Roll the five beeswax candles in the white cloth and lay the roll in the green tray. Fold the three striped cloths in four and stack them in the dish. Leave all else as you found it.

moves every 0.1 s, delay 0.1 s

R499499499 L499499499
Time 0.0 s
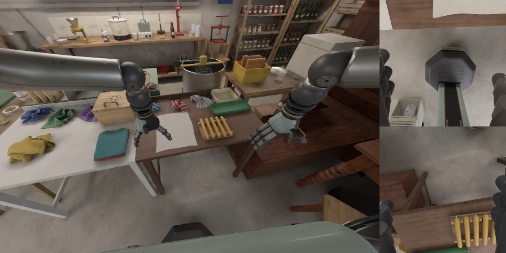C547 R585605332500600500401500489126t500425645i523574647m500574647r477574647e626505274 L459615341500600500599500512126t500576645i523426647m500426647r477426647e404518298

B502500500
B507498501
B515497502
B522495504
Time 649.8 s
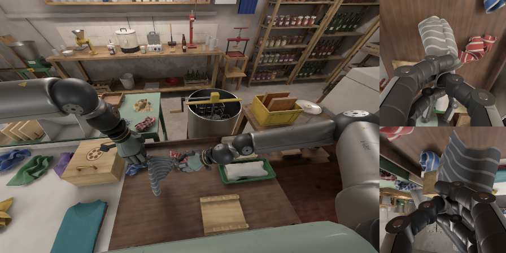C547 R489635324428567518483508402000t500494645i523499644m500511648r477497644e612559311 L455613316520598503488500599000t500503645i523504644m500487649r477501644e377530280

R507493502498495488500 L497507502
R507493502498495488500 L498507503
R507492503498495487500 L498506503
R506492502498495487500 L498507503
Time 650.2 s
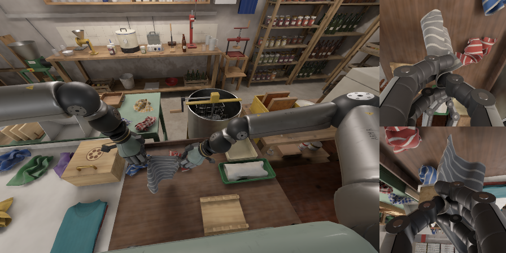C547 R492632325441580511492507401000t500494645i523499644m500511648r477497644e605548316 L454616318520598503488500599000t500503645i523504644m500487649r477501644e377532280

R506492502498494487500 L498508503
R506492502498495488500e477476509 L498508502
R506491502499495488500 L498507503
R506491501499495488500 L498507503
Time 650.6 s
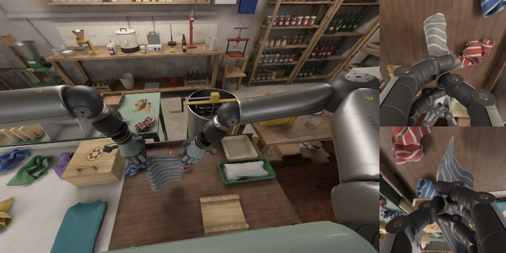C547 R495630326457590504501505400000t500494645i523499644m500511648r477497644e596538320 L453620319520598503488500599000t500503645i523504644m500487649r477501644e377534281

R506492501498495488500 L499508503
R505492502498496489500 L500508503e502500503
R504493501499496490500 L500507503e502501503
R503495500499497492500 L500504502
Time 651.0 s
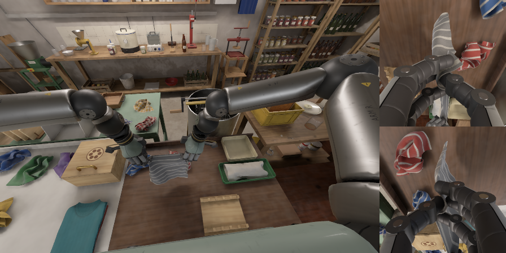C547 R498626327473596500509502400000t500494645i523499644m500511648r477498645e586531322 L453624321520598503488500599000t500503645i523504644m500487649r477500644e378535282

R502496500499498495500 L500503500
R502497499
hold
hold
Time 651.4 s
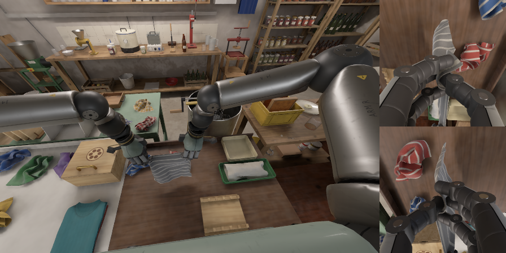C547 R499625327479598498512500401000t500494645i523499644m500511648r477498645e584529322 L453625322520598503488500599000t500503645i523504644m500487649r477500644e378535282

hold
hold
hold
hold
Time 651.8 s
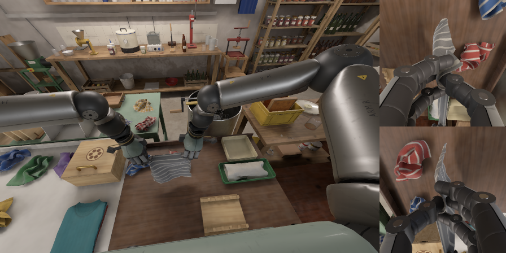C547 R498625327479598498512500401000t500494645i523499644m500511648r477498645e583529322 L452625322520598503488500599000t500503645i523504644m500487649r477500644e378535282

hold
hold
hold
hold
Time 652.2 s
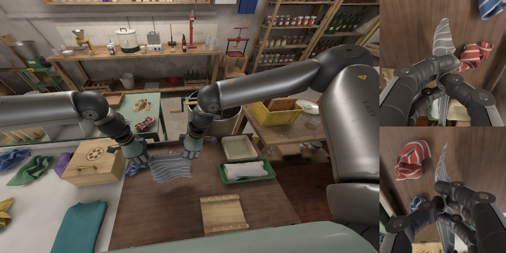C547 R498625327479598498512500401000t500494645i523499644m500511648r477498645e583529322 L452625322520598503488500599000t500503645i523504644m500487649r477500644e378535282

R501500499 L501499499500498500500
L501500499499496500500
R501500500 L501500499498493500500
R501500500500500499500 L501500500498491500500
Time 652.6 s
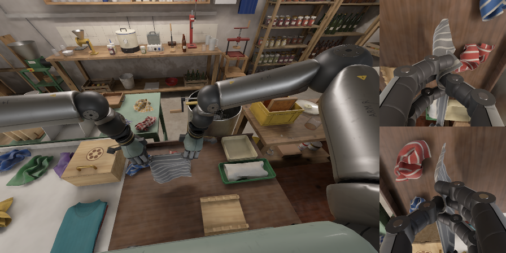C547 R498625327479598498512500401000t500494645i523499644m500511648r477498645e583529322 L453625322520598502482501598000t500503645i523504644m500487649r477500644e378535283

R501501500 L501500500498489500500
L501500500498488500500
R501500500 L502500500498488499500
R501500500 L502500500497488499500
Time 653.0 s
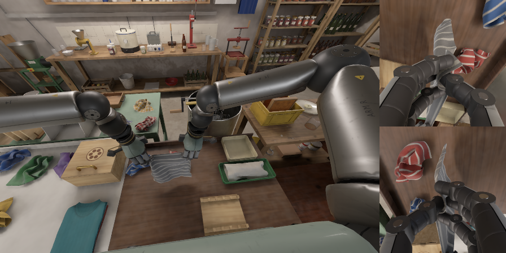C547 R498626328480598498512500401000t500494645i523499644m500511648r477498645e583529322 L453626322521598503465505594000t500503645i523504644m500487649r477500645e378537283

R501501500 L501500500497487500500
R501501500 L501500500497487500500
R501501500 L502500500498488500500
L502500500498488500500
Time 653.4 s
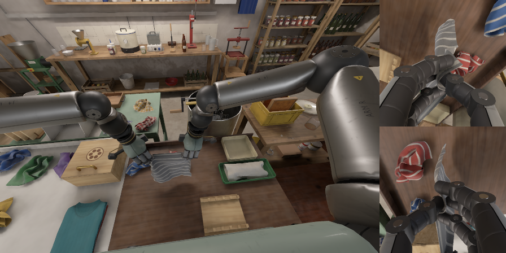C547 R498626328479598498512500401000t500494645i523499644m500511648r477498645e582529322 L454626323521598502448509585000t500502645i523504644m500487649r477499645e378538284

R501500500 L502500499498489500500e502498502
R501500500 L501500499498490500500
L501500499498492500500
R501500499 L501500499499495500500
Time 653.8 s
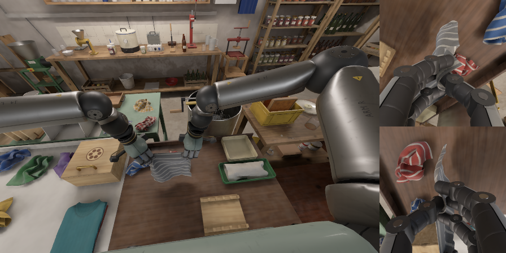C547 R498627329479598498512500401000t500494645i523499644m500511648r477498645e582530323 L454626323521598502436512576000t500502645i523504644m500487649r477498645e379537284

L500499499500498500500
L500499499
hold
hold
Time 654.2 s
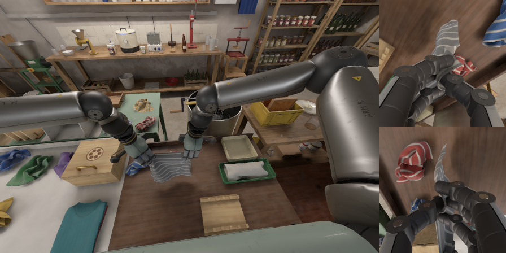C547 R498627329479598498512500401000t500494645i523499644m500511648r477498645e582530323 L454626323521598503435512575000t500502645i523504644m500487649r477498645e379537284

hold
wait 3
L500499499500501501500
L501499499499503503500
L501499499499506505500
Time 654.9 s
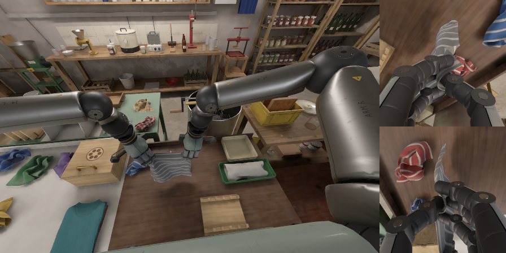C547 R498627329479598498512500401000t500494645i523499644m500511648r477498645e582530323 L454627323520598502436511576000t500502645i523504644m500487649r477498645e380537285

L502499500499508506500
L502499500499509508500
R501499499 L503499499499510509500e525484518
L503499498499511509500e529479517
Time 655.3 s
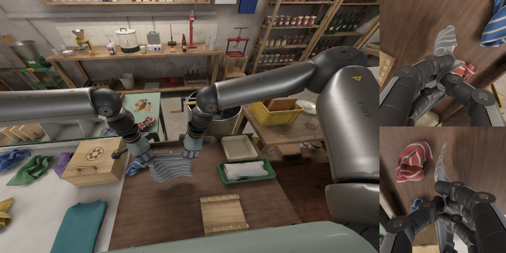C547 R498627329480598498512500401000t500494645i523499644m500511648r477498645e582530323 L454627323509600498445507583000t500502645i523504644m500487649r477499645e388532292

R501499499 L502499499499511510500e529476515
L502499499499511509500e532479514
L502499499499511509500
L502499499499511509500
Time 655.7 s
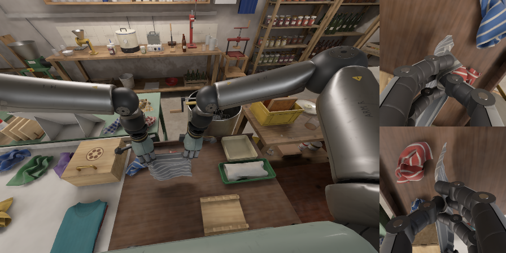C547 R498627329480598498512500401000t500494645i523499644m500511648r477498645e582530322 L455627323495600496459501591000t500502645i523504644m500487649r477500645e400523298

R500499499 L502499499499511509500e531486511
L502500499499510508500e532482508
L501500498499508508500
R501499498500499500500 L501499498499506506500
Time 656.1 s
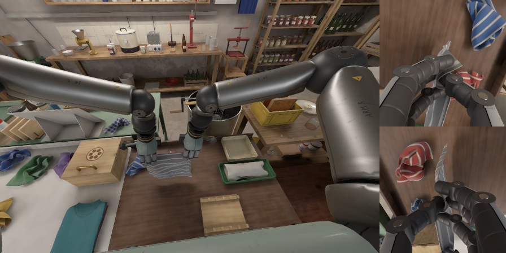C547 R498627329480598498512500401000t500494645i523499644m500511648r477497645e582530322 L455627323481598496474499596000t500502645i523504644m500487649r477500644e413518301

L501499499500505504500
R499499499
hold
hold
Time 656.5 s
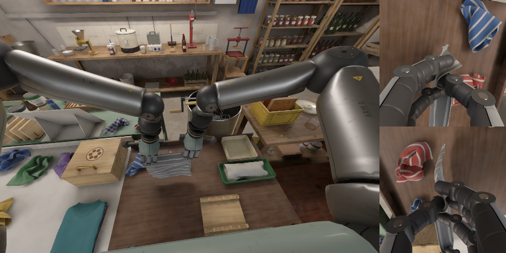C547 R498627329480598498512500401000t500494645i523499644m500511648r477497645e582530322 L455627323476597497479498598000t500502645i523504644m500487649r477500644e415517303

hold
hold
hold
hold
hold
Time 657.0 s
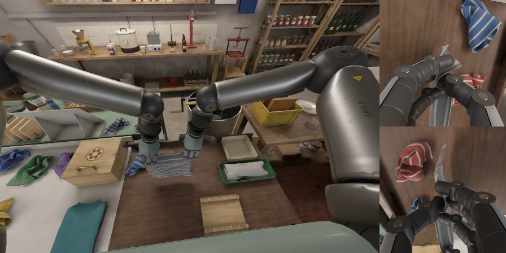C547 R498627329480598497512500401000t500494645i523499644m500511648r477497645e582530322 L455627323476597497479498598000t500502645i523504644m500487649r477500644e416517303

hold
R500501500 L499501500500501498500
R500504502500501500500 L498504501500502497500
R499508502 L498508502500502497500
R499512500 L499511500500502497500
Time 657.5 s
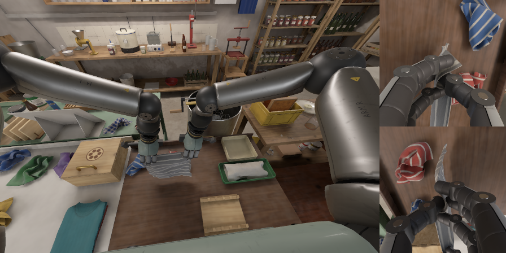C547 R498629330479598497512500401000t500494645i523499644m500511648r477497645e582531323 L455629324479598497482499598000t500502645i523504644m500487649r477500644e413519302

R500514495 L500513495500502497500
R502514489 L501514489
R502509484e500504501 L502509484
R502506481e500503501 L502506481
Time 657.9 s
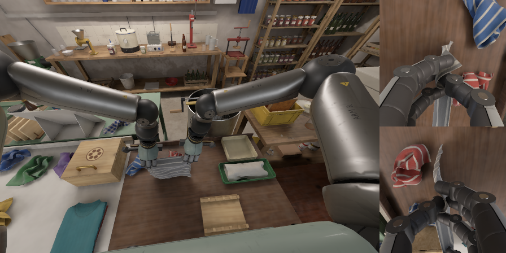C547 R499634326480598497512500401000t500494645i523499644m500511648r477497645e581534323 L455634321482598498483499599000t500502645i523504644m500487649r477500644e411522303

R502506480e500504501 L502506480
R502508481e499504501 L502508482
R502510484e499508502 L502510484
R501513486e500510503 L502513485
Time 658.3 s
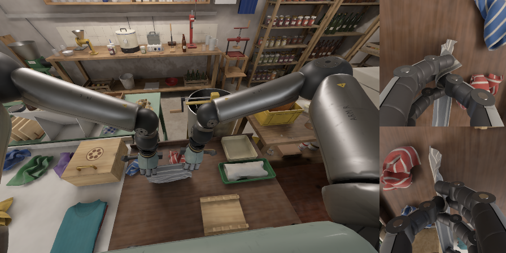C547 R500639319480598498512500401000t500494645i523499644m500511648r477497645e581536325 L456638313481598498483499599000t500502645i523504644m500487649r477500644e411525304

R501514486 L502514486
R502514486 L502514486
R502514486 L501514486
R502514486 L501513486
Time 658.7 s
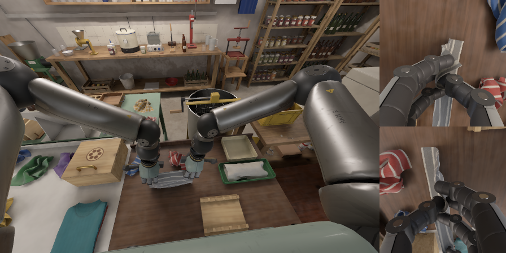C547 R500645313479598498512500401000t500494645i523499644m500511648r477497644e580541325 L457645308481598498483499599000t500502645i523504644m500487649r477501644e413530306

R502513486 L502513486e506509504
R502514486 L502514486
R502514486 L501514486
R501514486 L501513487
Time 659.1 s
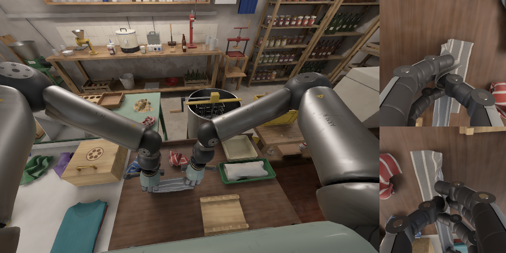C547 R501651307479598498512500401000t500494645i523499644m500511648r477497644e579546326 L457651302481598498483499599000t500502645i523504644m500487649r477501644e415534308

R501514486 L502514486
R501514486e494510502 L502514486
R502513486 L501513486
R502512484501500500500 L501512484501500500500
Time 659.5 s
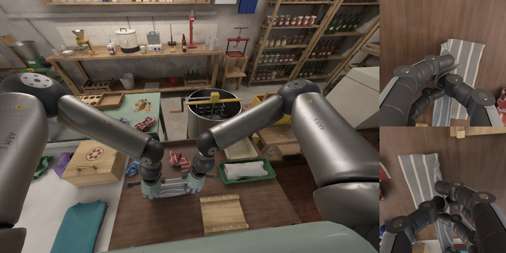C547 R501658302479598498512500401000t500494645i523499644m500511648r477497644e577551327 L458658296481598498483499599000t500502645i523504644m500487649r477501644e417540310

R502511484502500500500 L502511484
R502511484 L502511484502500500500
R502512483501500500500 L502512483
R502512484502500500500 L502511484502500500500
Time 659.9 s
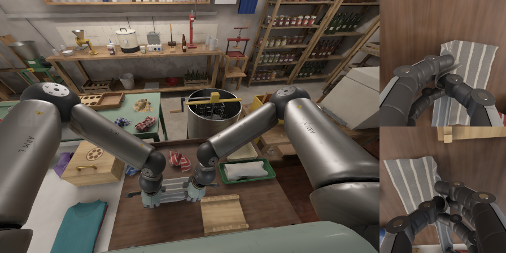C547 R502663295479598500511502401000t500494645i523499644m500511648r477497644e574557327 L459663290481598500483497599000t500502645i523504644m500487649r477501644e421546312

R502512484502500500500 L502512484
R502511483502500501500 L502512484501500500500
R502511483 L502511484502500500500e513512504
R502511484502500500500 L502511483
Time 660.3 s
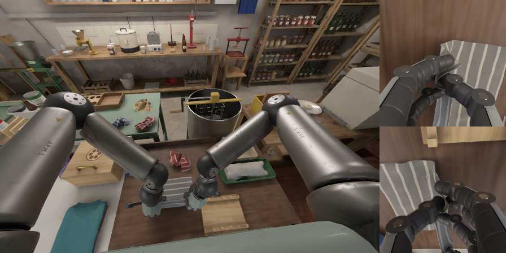C547 R503669288479598502511505401000t500494645i523499644m500511648r477497644e571563327 L460669283481598502483494598000t500502645i523504644m500487649r477501644e426553313

R502511484 L502511483502500500500
R501512484502500500500e490513499 L502511483
R501512484 L502511484501500500500
R501511484502500500500 L501512484502500500500
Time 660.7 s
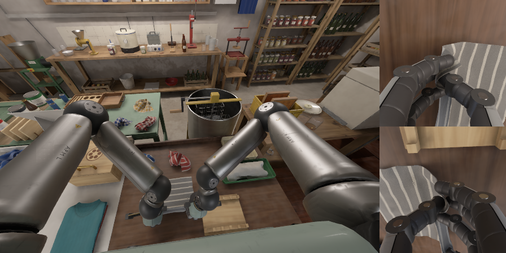C547 R504674282479598505511507401000t500494645i523499644m500511648r477497644e566570326 L460674276481598504483492598000t500502645i523504644m500487649r477501644e432560314

R502511483 L502511483
R502510482e500522494 L502510483
R502508484e507524492 L502508484
R502506487e505518494 L502506486
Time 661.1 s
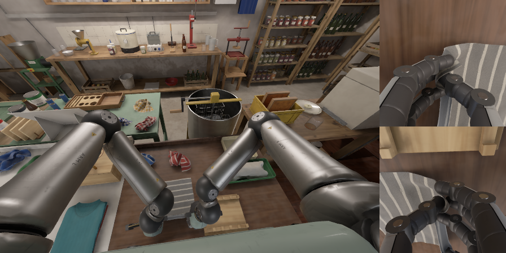C547 R504679275479598506511508401000t500494645i523499644m500511648r477497644e566579324 L461679270481598506483491598000t500502645i523504644m500487649r477501644e438568313

R501505489e500510497 L501505489
R501503492 L500503492
R500501496
L500500498
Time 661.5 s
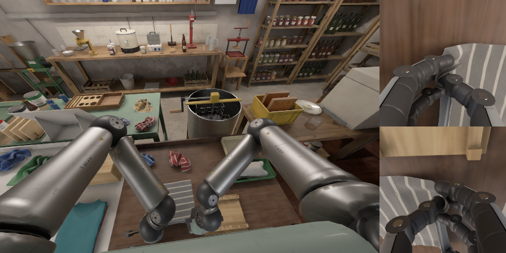C547 R505681272479597506511508401000t500494645i523499644m500511648r477497644e565583323 L461681266481598506483491598000t500502645i523504644m500487649r477501644e440571313

hold
hold
R500498501 L500498501
R499496503499499500500 L500496503499501500500
R499494506498499500500 L499494505498501499500
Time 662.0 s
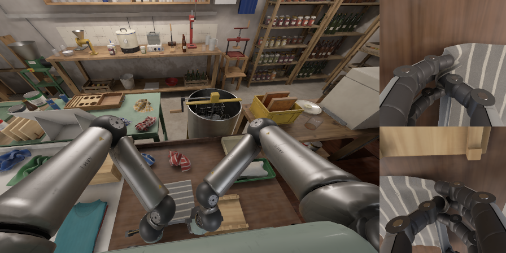C547 R505680273479598505512508401000t500494645i523499644m500511648r477497644e566582323 L461680267481598505484491598000t500502645i523504644m500487649r477501644e439570313

R499492508497499500500 L498492507497501499500e474492500
R498490510496499500500 L498490510496501499500e466493498
R497489512496499499500 L498490511495501498500e467488497
R497489513496499499500 L498490512495501498500e473484497
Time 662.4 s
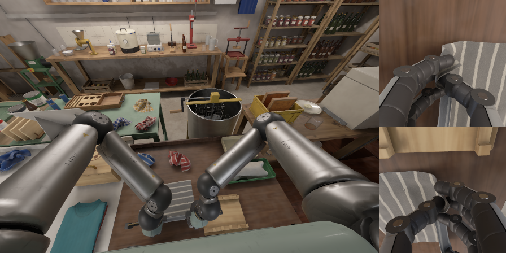C547 R504676277479598500513502401000t500494645i523499644m500511648r477497644e570576325 L461676271483599500485498599000t500502645i523504644m500487649r477501644e427566312

R497490513495500499500 L498490513496501499500e477484498
R498491514494500500500 L498491513495501499500
R498492515495499500500 L498492513494500499500
R498493514495499499500 L498493513494499499500e477495493
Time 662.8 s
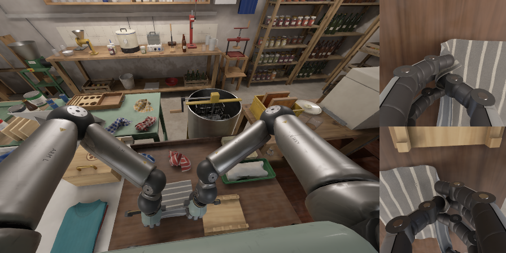C547 R503672284480598492514494401000t500494645i523499644m500511648r477497644e574570325 L460672277485599492486506599000t500502645i523504644m500487649r477501644e418560311

R497493515494499499500 L498494514495499499500e475501492
R497494515494499499500 L497495514494499499500
R497496516494499499500 L497496514494499499500
R498498516494499499500 L498498515495499499500
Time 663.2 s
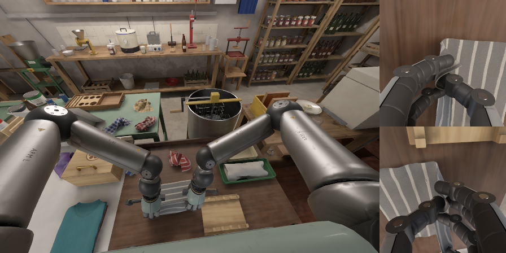C547 R502670290482597482516485402000t500494645i523499644m500511648r477497644e577565326 L459670284487598483485515598000t500502645i523504644m500487649r477501644e410558308

R498500516494500499500 L498499515494500500500
R498502515495500499500 L498501514494500500500
R498503516495499499500 L498503514495499499500
R498504516495499499500 L497504514495499499500
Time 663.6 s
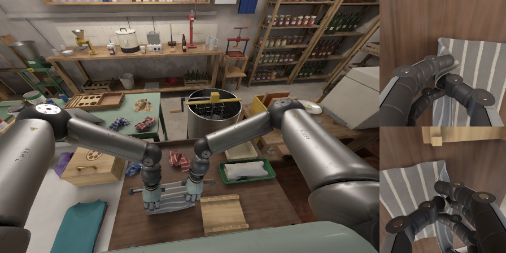C547 R501670298484595474516476404000t500494645i523499644m500511648r477497644e576565326 L458670290488596474484524596000t500502645i523504644m500487649r477501644e408557307

R497505515495499499500 L497505514495499499500
R498506514495499499500 L498506514495499499500
R498507514495499500500 L498507513495499500500
R498508514496500500500 L498508512496499500500
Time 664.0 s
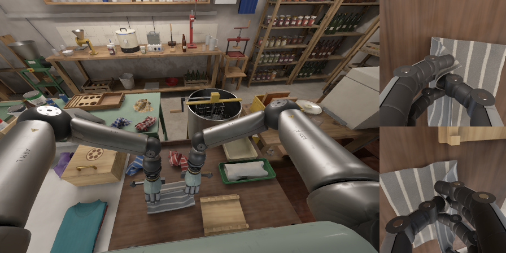C547 R500673304485593466517468407000t500494645i523499644m500511648r477497644e574566326 L457673297490594466483532593000t500502645i523504644m500487649r477501644e409559307

R499509513497500499500e489501501 L499509512497500499500
R499509512497499499500 L499510511497500499500
R498510512497499499500 L498511510497499500500
R498511511 L498511509498499500500
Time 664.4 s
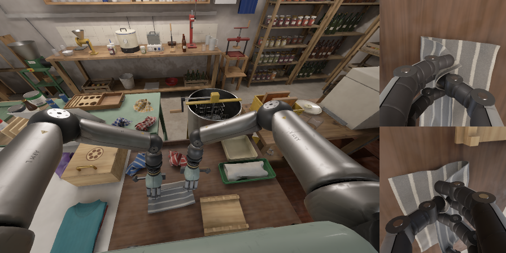C547 R499678310487591460518463409000t500494645i523499644m500511648r477497644e568568326 L456678302491592461483537591000t500502645i523504644m500487649r477501644e412562308

R499511511498500500500 L498511509498500500500
R500510509498499500500 L499510508498500500500
R500509507 L500509507
R499506505499500500500 L499506506499499499500
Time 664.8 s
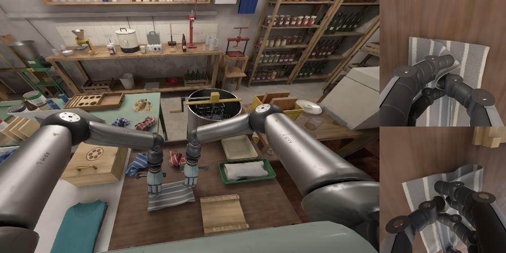C547 R498682314487590458518460410000t500494645i523499644m500511648r477497644e564571326 L455682306491591459482539590000t500502645i523504644m500487649r477501644e415566309

R499504504 L499504503
R500502501 L500502501500500500500
hold
hold
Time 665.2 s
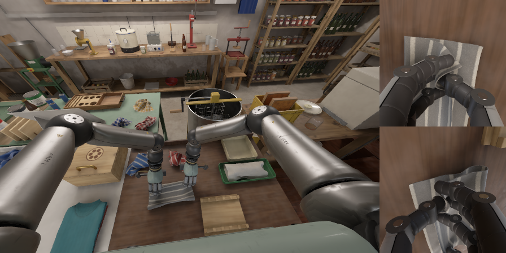C547 R498684315487589457518460410000t500494645i523499644m500511648r477497644e563572326 L455684307492590458482540590000t500502645i523504644m500487649r477501644e416567309

hold
hold
R500499500
R500500501 L499500500
R500500502501500499500 L499500502
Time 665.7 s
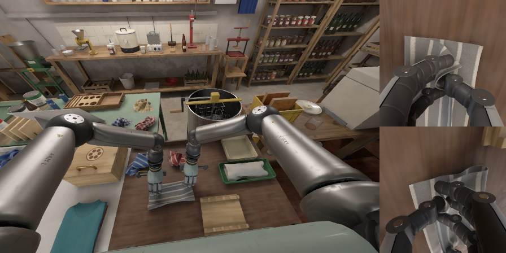C547 R498684316487589457518460410000t500494645i523499644m500511648r477497644e563572326 L455684307492590458482540590000t500502645i523504644m500487649r477501644e416567309

R500500502 L499500503501500500500
R500500503501500500500 L499500504e500505499
R500500504 L499500504501500500500e500507499
R500500504502500500500 L499500503502500501500e500505499
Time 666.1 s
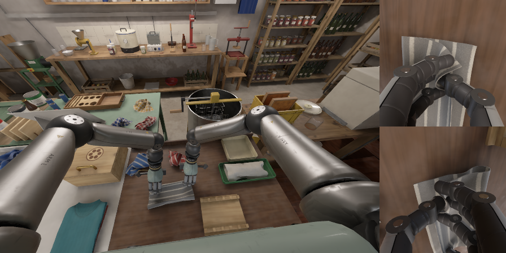C547 R498684318487590458518461410000t500494645i523499644m500511648r477497644e562572326 L454684309492591459482539590000t500502645i523504644m500487649r477501644e416568308

R500500502 L499500503
R500500501 L500500502
R500500501
L500500500
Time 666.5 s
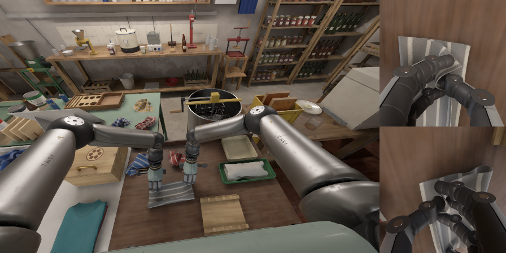C547 R497685319487591460518462409000t500494645i523499644m500511648r477497644e561572326 L454685311492591460482538591000t500502645i523504644m500487649r477501644e416569308

hold
L500499499
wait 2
R501500499501501501500 L500499499501501499500
hold
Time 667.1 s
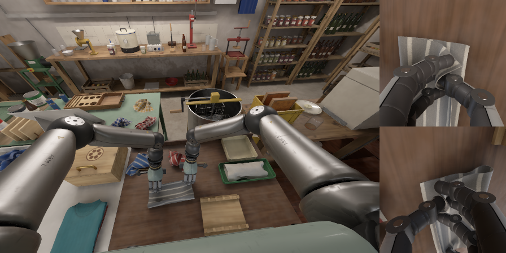C547 R497685319487591460518462409000t500494645i523499644m500511648r477497644e562572326 L454685311492591460482538591000t500502645i523504644m500487649r477501644e415569308

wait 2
Lt500491495
Rt500504497i500505501m500493497r500506501 Lt500497497i500494501m500509496r500495501
Rt500493499i500514502m500502498r500515502 Lt500510499i500485502m500500497r500486502
Rt500485500i500515501m500508498r500521502 Lt500519500i500483502m500494497r500481502
